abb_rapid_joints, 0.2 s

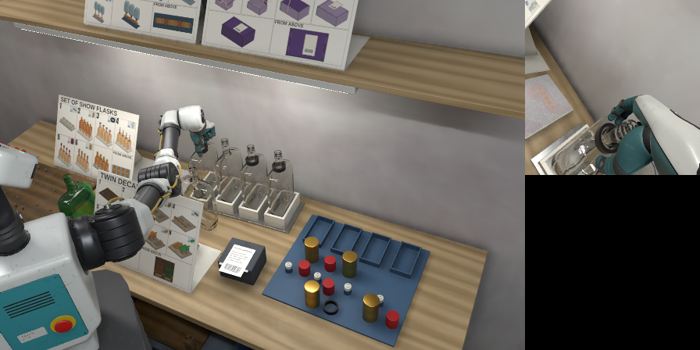R joints 59 24 33 8 -57 6, 652 -517 233, 0 0 -100, 91 -42 0, 57, tips 15 11 125, 24 83 125, 7 83 125, -10 41 65, -22 39 59. Torso joints 451. Base. Camera -814 -241 1328, 72 -24 -65, -38 -92 -8
MoveAbsJ [59.3,23.8,32.8,8.1,-57.2,6.1], vmax, fine, tool0;
g_MoveTo 57.2;
Set_thumb [14.9,10.7,124.6];
Set_index [23.5,82.6,125.5];
Set_middle [6.7,83.1,125.5];
Set_ring [-9.8,41.0,65.0];
Set_little [-21.6,39.3,59.0];
Set_torso [451.2];
Set_base [0.0,0.0,0.0];

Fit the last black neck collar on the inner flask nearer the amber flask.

MoveAbsJ [59.3,24.0,33.5,8.2,-57.9,6.1], vmax, fine, tool0;
g_MoveTo 57.0;
Set_thumb [15.0,10.1,124.5];
Set_index [23.5,82.5,125.5];
Set_middle [6.7,83.6,125.6];
Set_ring [-9.8,40.0,66.0];
Set_little [-21.4,39.3,59.2];
Set_base [0.2,0.1,0.0];
